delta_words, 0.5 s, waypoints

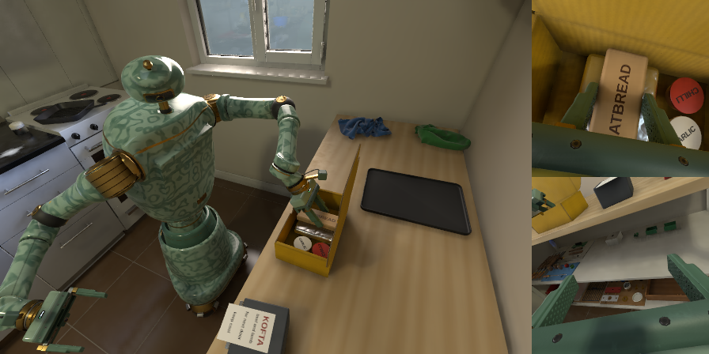R -503 652 248, 97 22 -4, -8 19 -98, 110. L 136 610 524, 54 80 -27, -44 -1 -90, 54. Base. Camera 670, -5 63 77, 100 7 0

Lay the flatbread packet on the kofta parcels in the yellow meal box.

R right 0 L right 2 down 10 near 1 tipaway 0 close 2 B500500500
